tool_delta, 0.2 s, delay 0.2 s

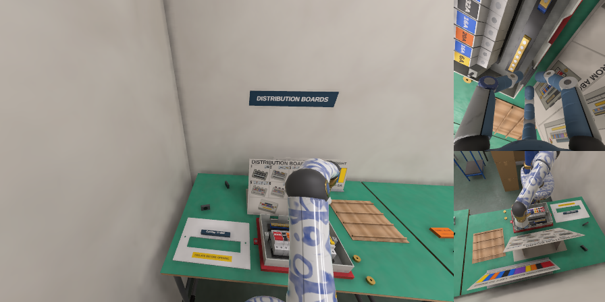R 411 629 468, -1 100 -8, 8 8 99, 23, tips 0 -20 147, 16 10 146, -17 10 146. Base. Camera 720, 0 51 86, 100 0 0

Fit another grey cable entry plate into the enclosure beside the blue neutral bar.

R581498479498502525510t500495500i505502501m495503500 B500500500
